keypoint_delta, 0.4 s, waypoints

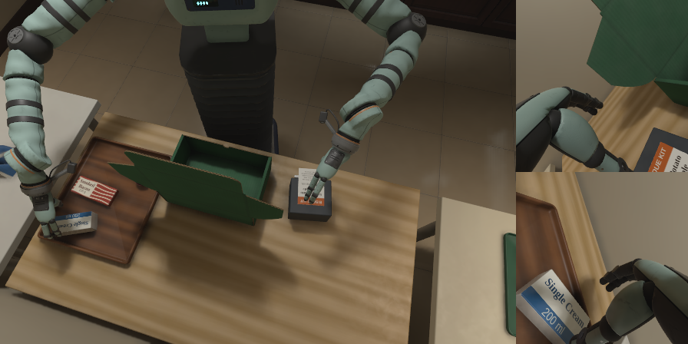R -569 801 205, -24 97 -4, 15 0 -99, 73, tips 13 -3 105, 18 82 105, 3 82 106. L 136 708 266, -13 97 -22, 49 26 83, 81, tips 13 10 103, 20 -89 104, 5 -89 105. Base. Camera 903, -2 92 39, 100 2 0

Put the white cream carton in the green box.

R503576505501500495498500504t500500500i500499500m500500500 L500500500t500500500i500500500m500500500 B500500500
